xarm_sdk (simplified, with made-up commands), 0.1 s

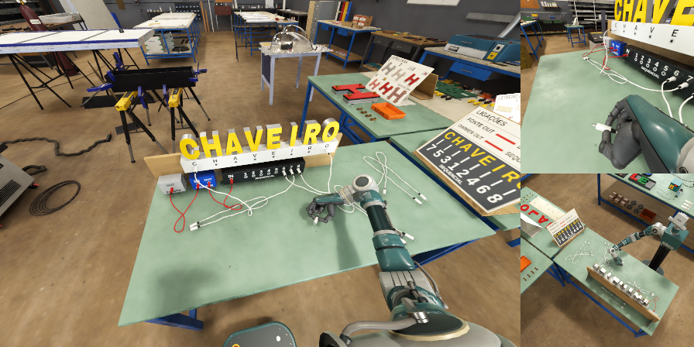R 428 -304 43, -42 40 -82, 69 72 0, 1, tips 17 35 106, 19 56 108, 7 45 64, -10 42 58, -22 41 52. Base. Head -11 46. Camera 132 -21 670, 68 -14 -72, -20 -98 0
arm.set_servo_cartesian([428.4, -303.7, 42.6, 179.9, -35.3, 136.5])
arm.set_gripper_position(7)
arm.move_thumb(17.3, 34.5, 105.9)
arm.move_index(18.7, 56.0, 108.1)
arm.move_middle(6.5, 44.7, 64.3)
arm.move_ring(-9.7, 42.2, 57.5)
arm.move_little(-21.6, 41.1, 52.2)
base.move(0.0, 0.0, 0.0)
head.move(-11.5, 45.8)

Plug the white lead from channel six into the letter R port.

arm.set_servo_cartesian([428.6, -303.4, 42.8, 179.8, -35.3, 136.5])
arm.set_gripper_position(0)
arm.move_thumb(17.5, 37.7, 104.2)
arm.move_index(18.9, 52.0, 106.0)
arm.move_middle(6.6, 44.8, 64.4)
arm.move_ring(-9.8, 42.4, 57.4)
arm.move_little(-21.3, 40.9, 51.9)
head.move(-11.4, 45.8)
